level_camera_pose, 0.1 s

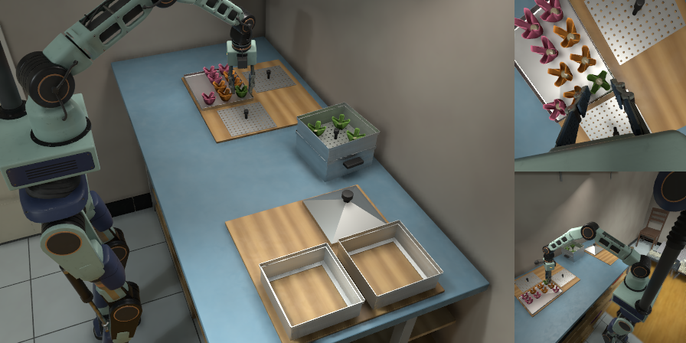R -52 911 1522, -2 98 21, 100 0 9, 49. Base. Camera 1822, 0 65 76, 100 0 0
R487728631498598521600500509049 B500500500

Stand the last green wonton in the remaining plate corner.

R487728631498598521600500509041
